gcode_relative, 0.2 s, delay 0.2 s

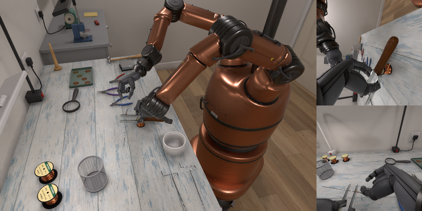R 609 20 139, 20 73 -65, 93 -36 -12, 7, tips 13 26 103, 13 54 104, 5 37 61, -8 34 54. L 570 88 76, 41 -18 -90, 20 98 -10, 27, tips 14 -19 105, 20 -58 105, 6 -58 105, -9 -36 47. Camera 648 746 683, -19 -75 -64, -97 24 0

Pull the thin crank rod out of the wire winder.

T1 G91 G1 X1.0 Y3.6 Z-11.2 A0.5 B0.0 C-0.3 S9.2
T1 M100 (thumb) -0.7 -3.0 0.6
T1 M100 (index) -1.2 2.7 0.6
T1 M100 (middle) 0.0 0.1 0.7
T1 M100 (ring) 0.0 0.0 0.9
T2 G91 G1 X0.0 Y0.0 Z0.0 A0.0 B0.0 C0.0 S11.4
